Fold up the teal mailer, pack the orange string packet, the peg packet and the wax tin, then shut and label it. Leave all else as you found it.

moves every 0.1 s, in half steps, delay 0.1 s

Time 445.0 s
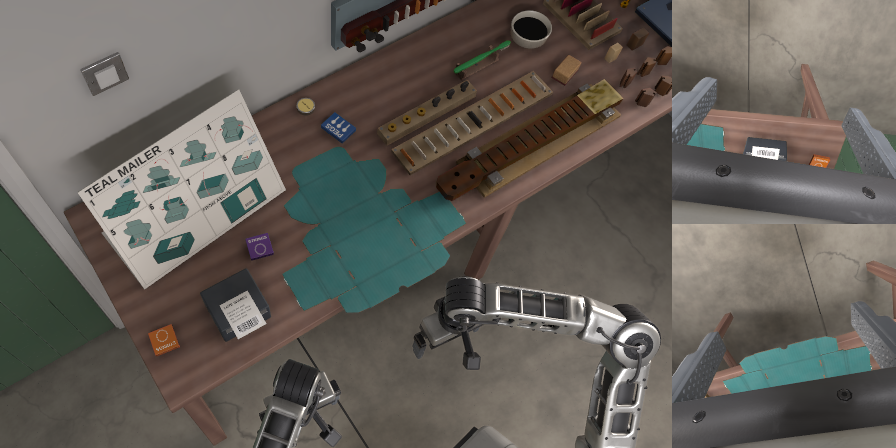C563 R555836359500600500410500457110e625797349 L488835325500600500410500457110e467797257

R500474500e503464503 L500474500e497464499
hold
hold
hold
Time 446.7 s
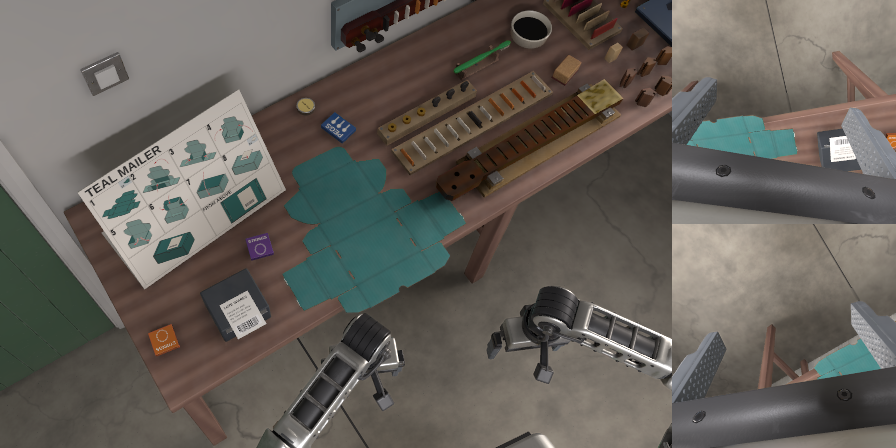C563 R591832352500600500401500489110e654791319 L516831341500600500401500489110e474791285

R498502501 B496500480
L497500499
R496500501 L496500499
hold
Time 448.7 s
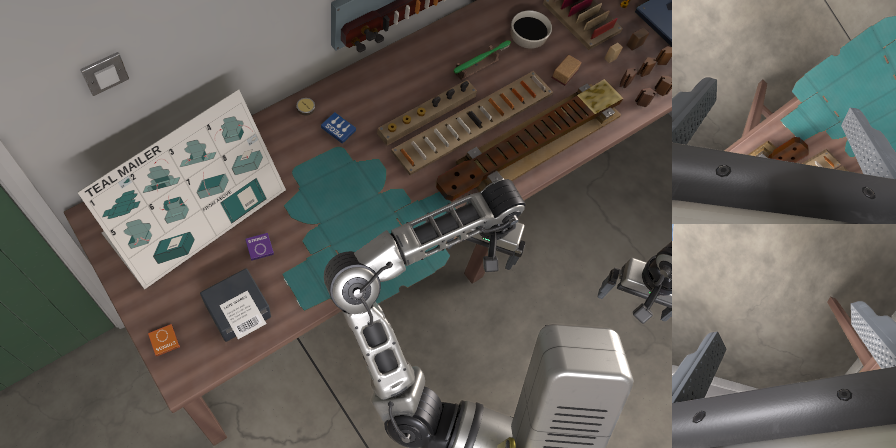C563 R645832375500600500408500538110e684791316 L574831401500600500408500538110e509791370

R496498499 L495500498
hold
hold
hold
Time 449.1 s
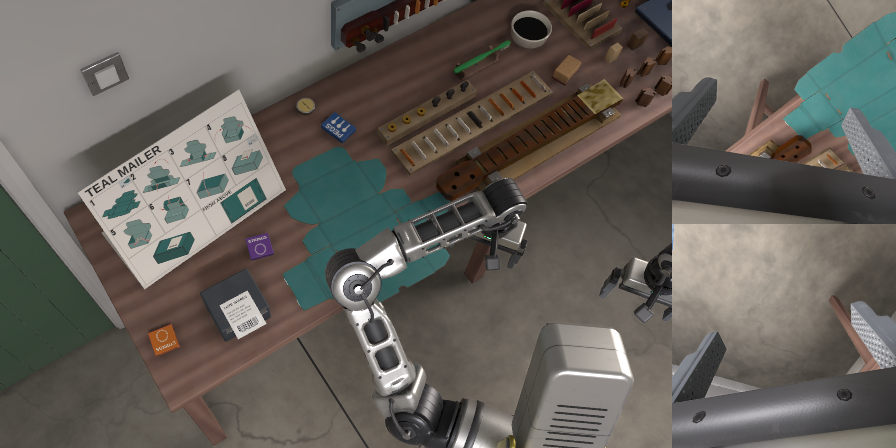C563 R645832375500600500408500539110e685791316 L574831401500600500408500538110e510791372

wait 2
B501500502
B504500509
B510500520
B516500533
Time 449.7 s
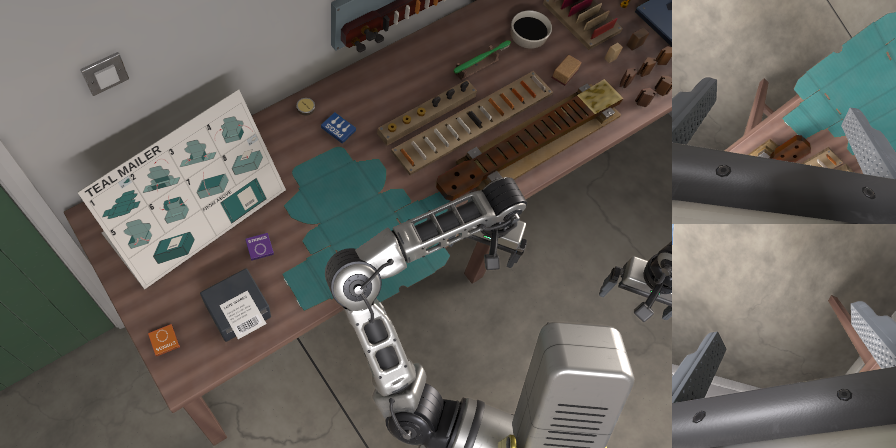C563 R645832375500600500408500538110e685791318 L574831402500600500408500538110e509791372

L499502503 B522501545
R499500503 B527502555
B532502563
L498500501 B535502570
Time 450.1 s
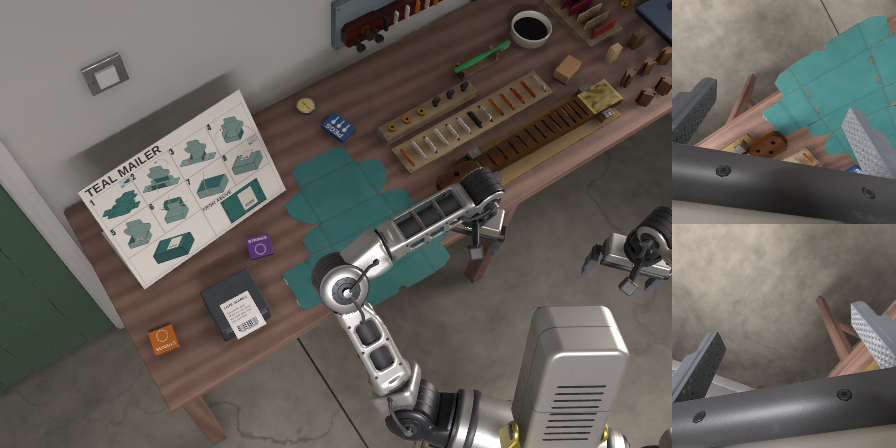C563 R637832391500600500403500526110e684791338 L563831407500600500403500526110e503791370

B537502575
R498500501 B538503578
B538503579
L498500501 B538503578
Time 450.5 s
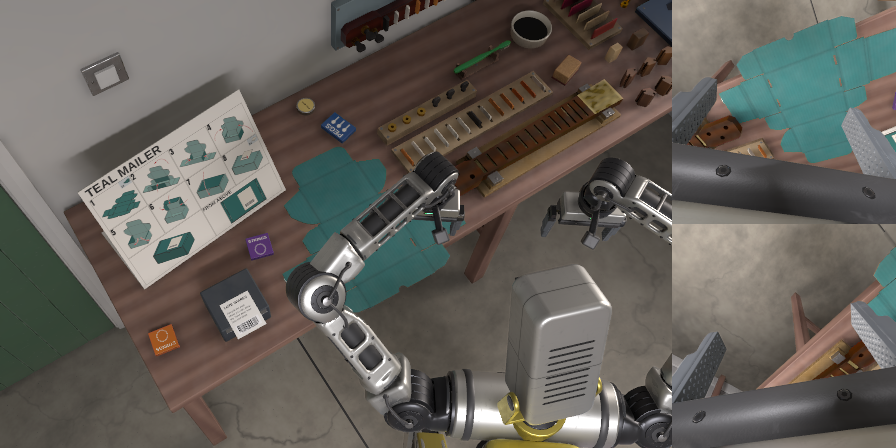C563 R619832414500600500400500505110e676791373 L543831415500600500400500504110e493791365

B537502575
B535502570
B531502564
B527502555
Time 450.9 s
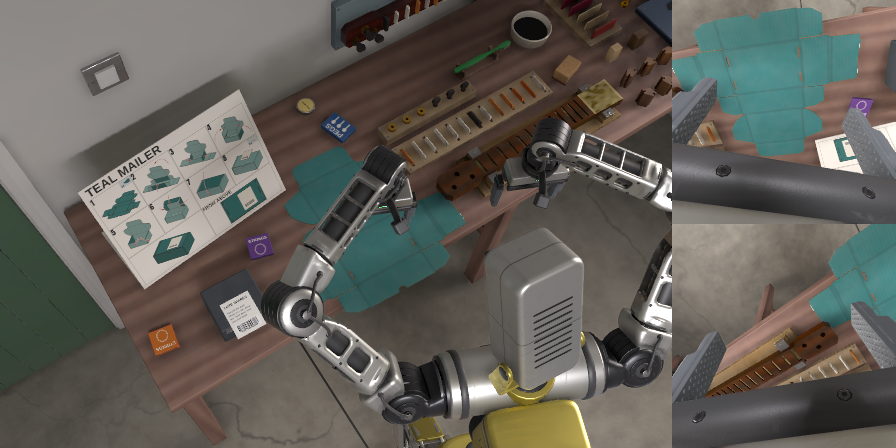C563 R595832434500600500402500482110e660791406 L521831418500600500402500482110e484791358

R501500497 B522501545
L502500499 B516501534
B510500522
L502500499 B504500509
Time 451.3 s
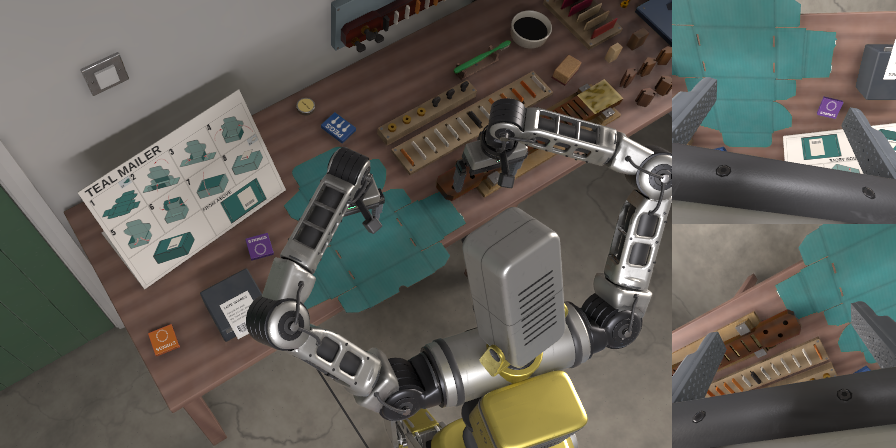C563 R579832443500600500405500469110e647791425 L508831417500600500405500469110e479791352

R504498499 L503500501
hold
R500500500
hold
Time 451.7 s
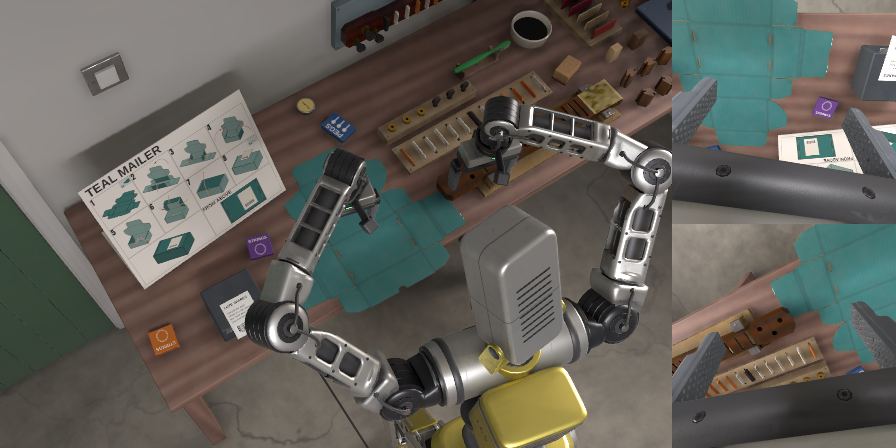C563 R577832444500600500406500467110e646791427 L507831417500600500406500467110e478791352

hold
hold
R490534520503522501482 L484536510503472501482e485516501
R479570541505544502464 L466570518505444502464e471532502
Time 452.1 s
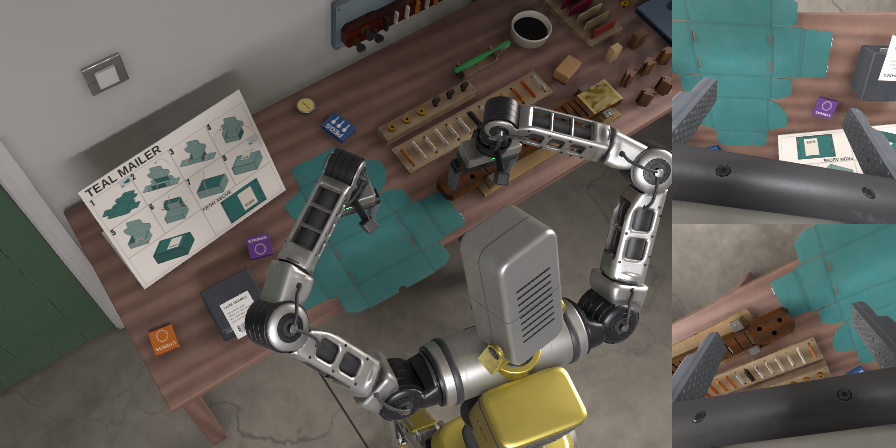C563 R577832444500600500406500467110e646791427 L507831417500600500406500467110e478791352

R472588552506554504500 L457588524507432502500e465542504
R471584550505554507483 L459586523507432502482e466544506
R475582549505554507500 L461584522508432499500e467550508
R475584549505554507482 L459584523508432499482e470546506
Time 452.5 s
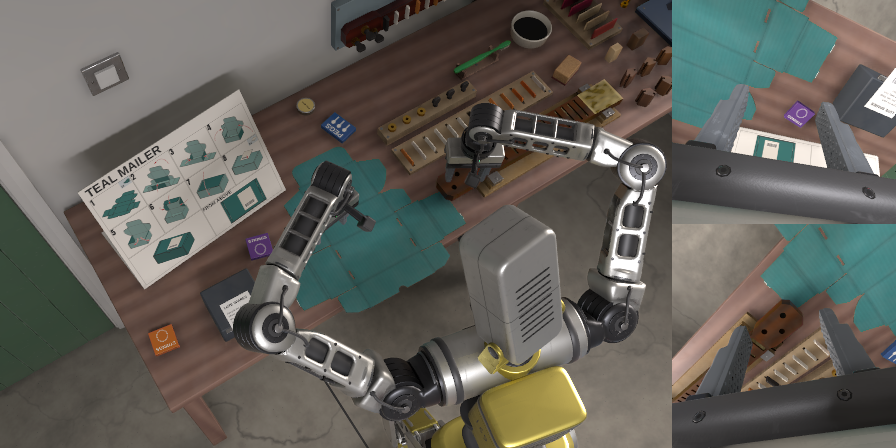C563 R572848453498600504400498502057e642794430 L499848421498600504429501430056e472799353

R473584550505554507500 L459584523508432499500e473548507
R473582550505552507482 L461584522508432499482e477544506
R473582550505552507500 L459584523510432499500e477550506
R475582549503554509486 L459584523509432497486
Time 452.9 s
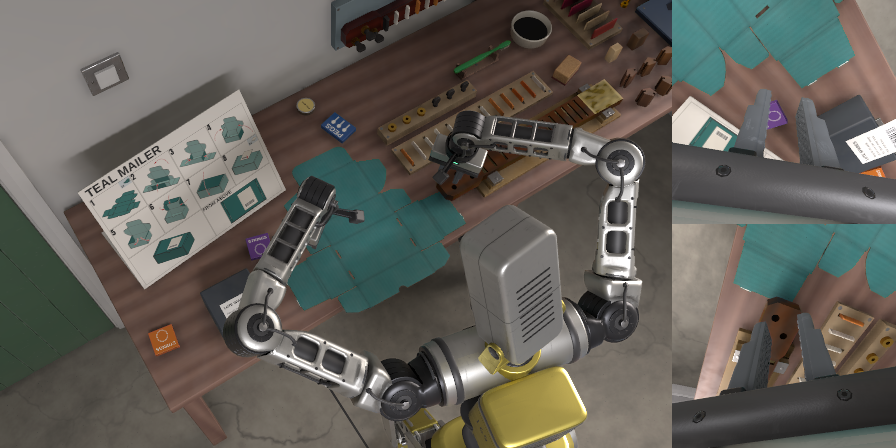C563 R567863463496600507407493536025e636799435 L492863425496600507466505406024e466809355

R475584549503554509500 L460586520511432496500e483546506
R477586544503554509495e471550525 L464586519511434496495e484546508
R482588532504552511500e481554526 L473588514511434496500e486544507
R490586519502548512500e493554524 L486584509511438494500e488546508
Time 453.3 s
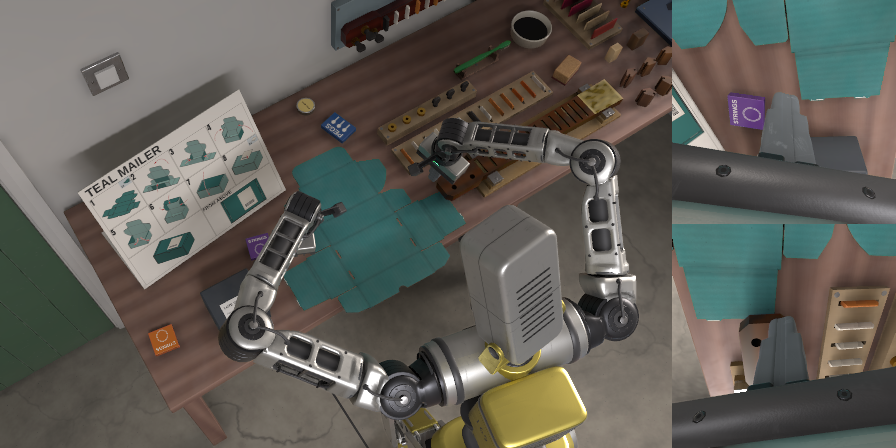C563 R562881473494599512428487569000e628808439 L483882430493599512515513402000e462819356

R497556510501532508500e499536515 L495554504507460495500e492534503
Re500514506 L498518501504484499500
hold
hold
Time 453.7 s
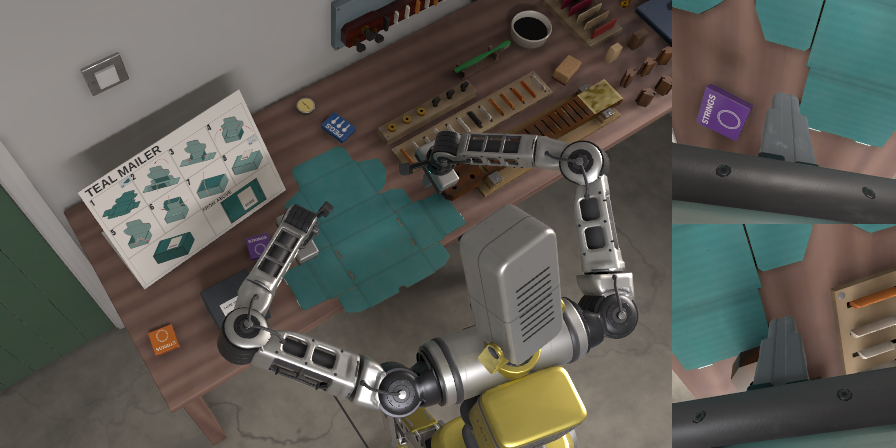C563 R560896477491599515452483586000e627816443 L480896432492599515549517414000e461825357

R496540501 L496540501
R493576505 L494576500500500500500
R494574502499498498500 L496572499
R498540501e494528506 L500540500
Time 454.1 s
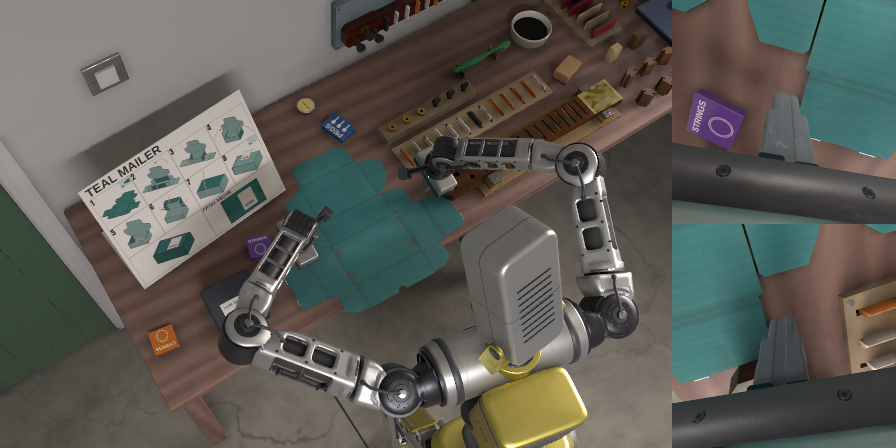C563 R559904477491599515451483586000e625820444 L479904431491599515549517414000e460828359

R501514497e502518506 L503516497
R501506497e503504501
Re500500500
hold
